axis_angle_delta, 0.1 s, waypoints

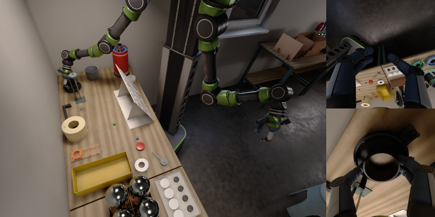R 396 -659 42, 0 0 -100, -94 -35 0, 64, tips 0 -40 145, 12 41 146, -12 41 146. L 164 664 355, 0 0 -100, 82 57 0, 32, tips 0 25 145, 12 -24 146, -12 -24 146. Base. Camera 888 500 1041, -58 -33 -74, -59 80 11

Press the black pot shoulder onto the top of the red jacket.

right position: 0.0 0.0 0.6; rotation: 0.36 -0.93 0.04 0.5; gripper: 4.9; thumb: 0.0 3.2 -0.9; index: 0.0 -2.9 -0.6; middle: 0.0 -2.8 -0.6
left position: -0.1 0.1 -0.1; thumb: 0.0 0.0 0.0; index: 0.0 0.0 0.0; middle: 0.0 0.1 0.0
base: 0.0 0.0 0.0
